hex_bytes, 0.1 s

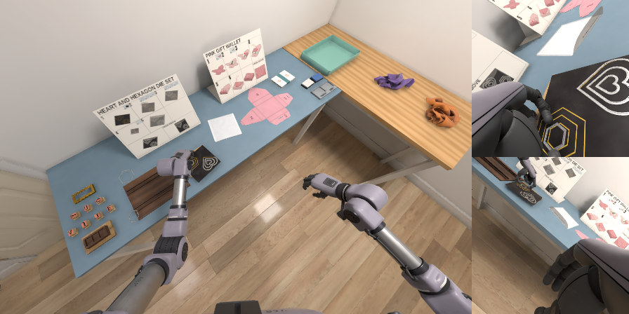R 330 694 148, 0 100 0, -68 0 73, 30, tips 15 24 125, 22 69 125, 5 70 125, -13 70 122, -33 70 109. L -259 818 332, 0 100 -1, -13 -1 -99, 21, tips 15 -21 108, 23 -70 109, 5 -44 68, -12 -41 60, -27 -38 55. Base. Head -3 66. Camera 831, 0 91 41, 100 0 0

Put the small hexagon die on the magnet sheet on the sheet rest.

800800800800800800AF8800800800800800800800800800800800800800800800800803772800800800C767FF7F07FF8008008008008008007FF80180D7FD80180E800800800800800
